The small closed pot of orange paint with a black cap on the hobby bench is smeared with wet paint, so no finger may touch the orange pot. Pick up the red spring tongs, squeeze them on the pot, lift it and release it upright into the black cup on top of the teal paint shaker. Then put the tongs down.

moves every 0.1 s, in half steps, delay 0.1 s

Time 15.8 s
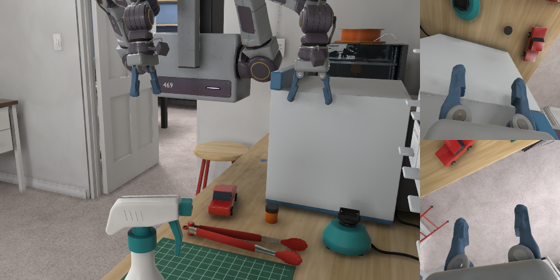C515 R459539495509599489449495414072e424470552 L558540476500600500408500539072e521464521

hold
R498508496498506496500 L500484498
R494522492496514492500 L498458494
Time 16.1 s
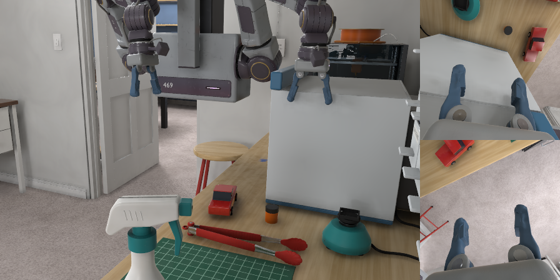C515 R459539494509599489449495414072e424470552 L558540476500600500408500539072e521464521

R490538486494522488500 L496430488
R486548482490526484500 L494412486
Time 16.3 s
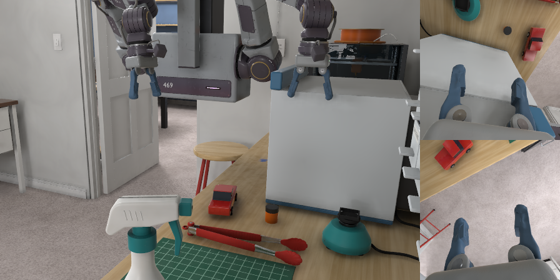C515 R458542494511599487445496417072e422471551 L558536476500600500408500539072e522463522

R484552482488530484500 L494404486
R484552480488530482500 L494402486
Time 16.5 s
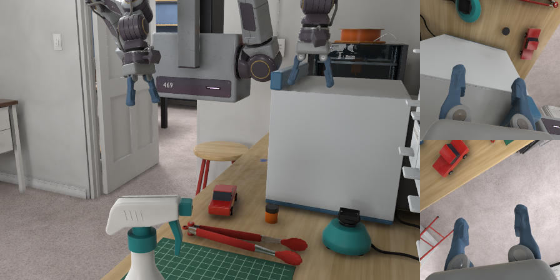C515 R457546492514598484438496422072e419473550 L557528474500600500408500539072e524462525

R486548482488528484500 L494408486
R488542484488524486500 L496420488
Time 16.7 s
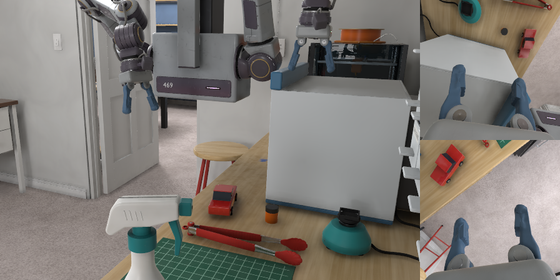C515 R456551490518596479431497428072e414476549 L556519473500600500408500539072e527460529

R490530490492518492500 L496444492
R494516494 L498470496
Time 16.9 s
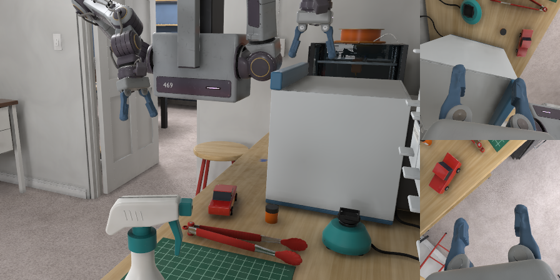C515 R455554489520595474426497433072e411479548 L556512472500600500408500539072e532458531

R498506498498504498500 L500488498
hold
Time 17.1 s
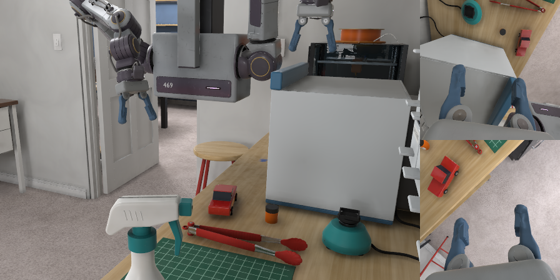C515 R454555488520594473424497435072e410480547 L556510472500600500408500539072e535458532

R500500500
hold
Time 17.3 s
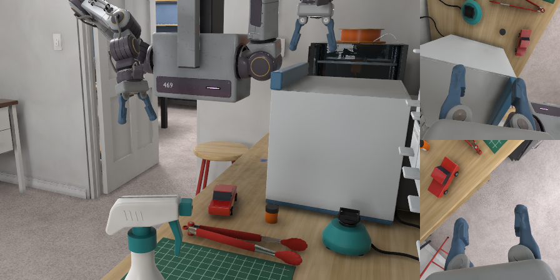C515 R454555488520594473424498435072e409481547 L556510472500600500408500539072e535458532

B501499503
B504498511
B507496521
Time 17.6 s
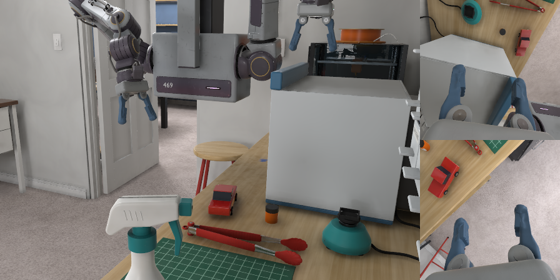C515 R454555488520594473424498435072e409481547 L556510472500600500408500539072e535458532

B511494532
B514492542
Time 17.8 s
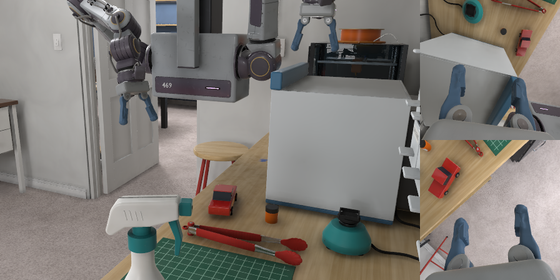C515 R456555486521594473426498433072e409481544 L558510473500600500407500536072e535458532

B517490551
B520489559
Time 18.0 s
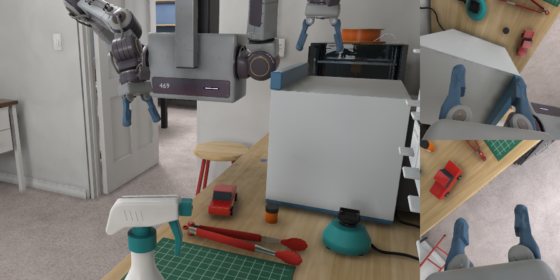C515 R458555482523594475430498428072e408481536 L562510475500600500405500530072e535458533

B522488565
B524487570
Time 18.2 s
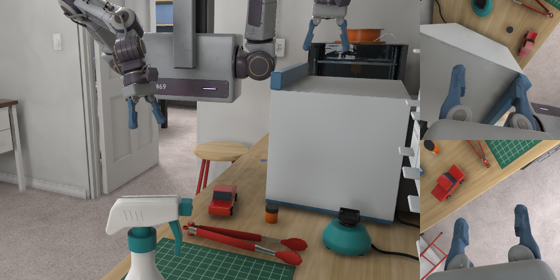C515 R463556476525594477437498423072e409481526 L566510479500600500402500522072e535458534

B526486575
B527485578
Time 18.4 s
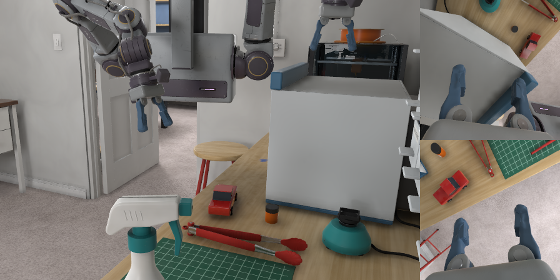C515 R469555470527594480445498416072e410481514 L572510483500600500401500511072e535458535

B527485579
B526486578
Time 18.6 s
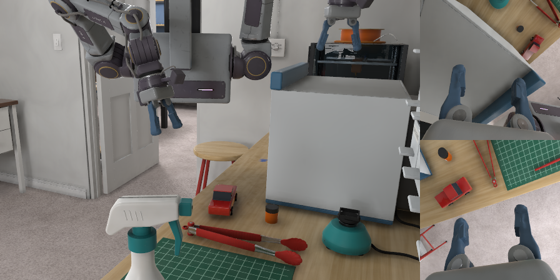C515 R477555464529594483456498410072e413481500 L577510489500600500400500499072e534458536

B526487576
B525487573
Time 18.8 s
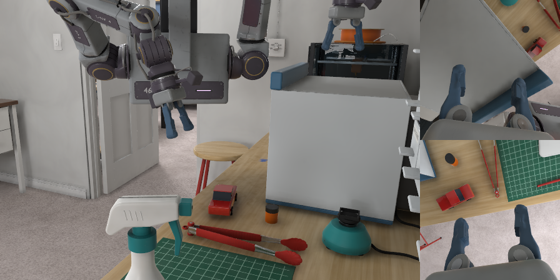C515 R485555459531594487467498406072e417481487 L582510496500600500401500487072e534458537

B523487568
B521488562
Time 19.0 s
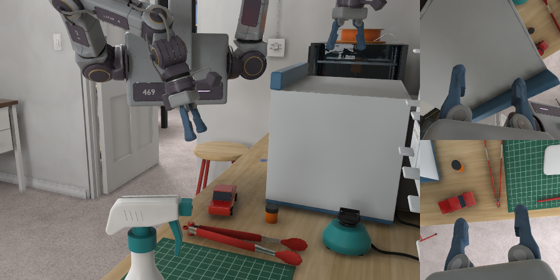C515 R494555455533594490478498403072e423481475 L586510503500600500403500476072e533458538

B519490554
B516491546
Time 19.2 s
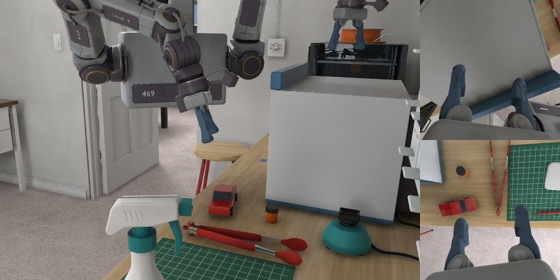C515 R502555452533594493487498401072e429481465 L588510509500600500406500467072e532458539

B512493537
B508495527
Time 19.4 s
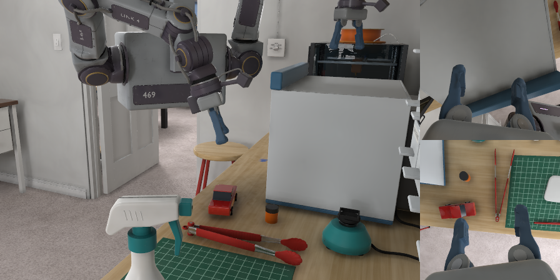C515 R508555450534594496495498400072e434481458 L590510513500600500408500460072e532458539

B505497516
hold
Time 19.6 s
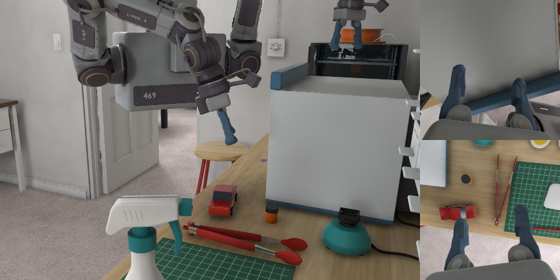C515 R511555450534594497499498400072e437481455 L590510516500600500410500456072e531458540

hold
hold
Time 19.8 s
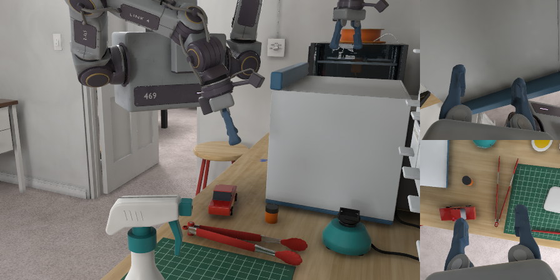C515 R512555450534594498500498400072e438481454 L591510517500600500411500455072e531458540

hold
R500504498
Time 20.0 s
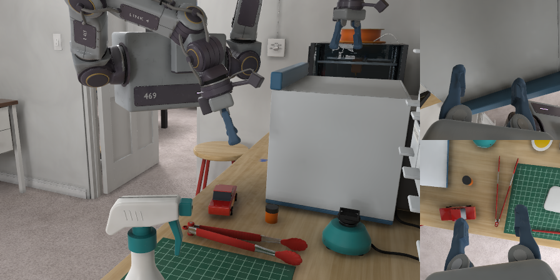C515 R512555450534594498500498400072e438481454 L591510517500600500411500455072e531458540

R500528494500508494500
R502558488500516490500
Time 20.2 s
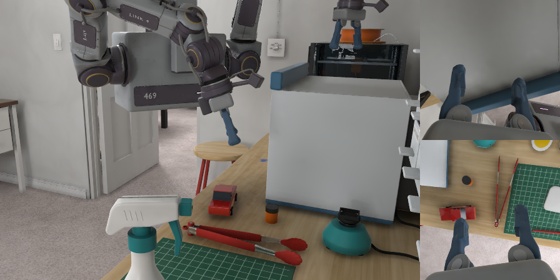C515 R512556450534594498500498400072e438481454 L591510517500600500411500455072e531458540

R502590480500524484500
R500608474500530480500
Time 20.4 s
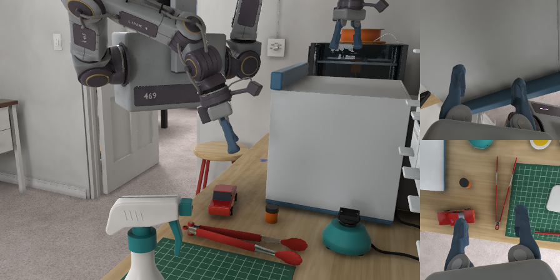C515 R512562448537593496494498400072e438483452 L591510517500600500411500455072e531458540

R500620472498534478500
R500624472498534476500
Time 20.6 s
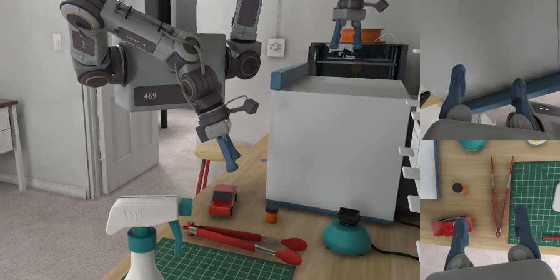C515 R513571446542590492485499401072e439488448 L591510517500600500411500455072e531458540

R504622474496534476500
R506614476494532478500
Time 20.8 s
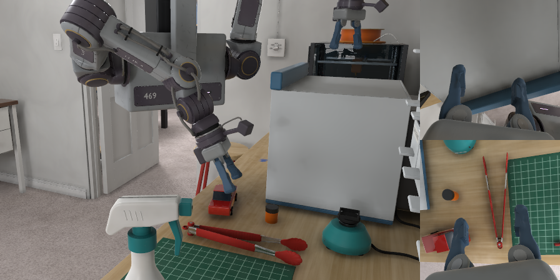C515 R513582444547587488475500403072e440496445 L591510517500600500411500455072e531458540

R508594480494526484500
R510572486496518488500
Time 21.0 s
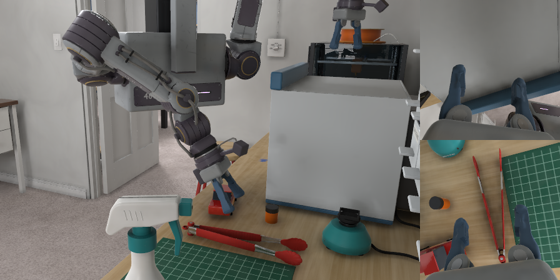C515 R514592442551584482466500406072e441504442 L591510517500600500411500455072e531458540

R508544490
hold
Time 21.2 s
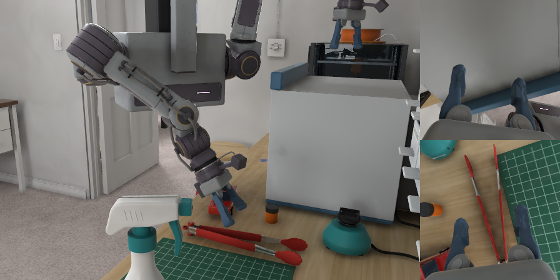C515 R514598440552582478461500408072e443510441 L591510517500600500411500455072e531458540

hold
hold
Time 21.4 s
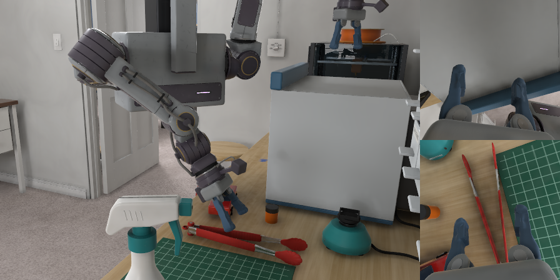C515 R515599440553582478461500408072e443512441 L591510517500600500411500455072e531458540

hold
R506526496500500500483
R514550494
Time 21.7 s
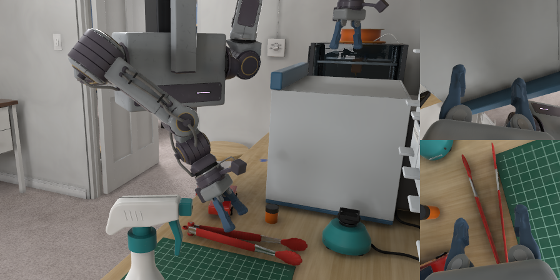C515 R515599440553582478461500408072e443512441 L591510517500600500411500455072e531458540

R514562494
R508558498
